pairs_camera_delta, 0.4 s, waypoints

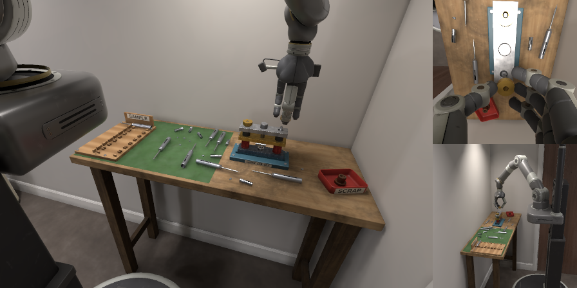R 219 -94 677, -1 86 51, 30 -48 82, 27, tips 0 -25 175, 30 19 177, 0 26 179, -30 19 177. Base. Camera 1254, 2 -86 -51

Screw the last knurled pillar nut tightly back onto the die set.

position x=-8 y=+8 z=+5 rotation rx=-0.2 ry=-0.2 rz=+0.4 grip=-14 thumb thumb_x=+0 thumb_y=+4 thumb_z=-1 index index_x=+0 index_y=+1 index_z=+0 middle middle_x=+0 middle_y=-8 middle_z=-2 ring ring_x=+0 ring_y=+1 ring_z=+0 | base forward=+0 left=+0 turn_left=+0.0
